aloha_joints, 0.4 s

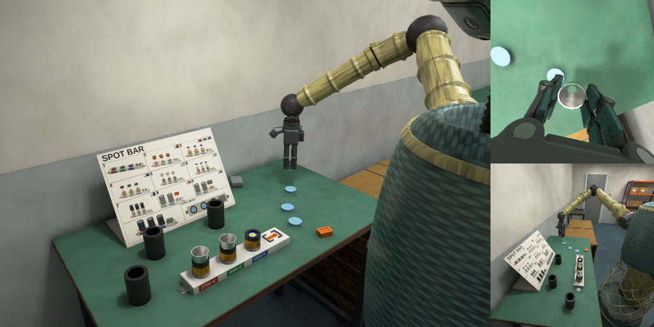R joints 153 57 0 105 -66 -56 -9, 632 -591 910, 0 -2 -100, 41 -91 2, 43. Torso joints 618. Base. Camera 111 634 1496, 47 -78 -41, -86 -51 0
[2.666, 0.996, 0.005, 1.828, -1.157, -0.980, -0.148, 0.39, 0.618, 0.000, 0.000, 0.000]

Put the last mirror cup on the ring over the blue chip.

[2.664, 0.906, 0.059, 1.989, -1.152, -0.930, 0.037, 0.34, 0.618, 0.000, 0.000, 0.000]
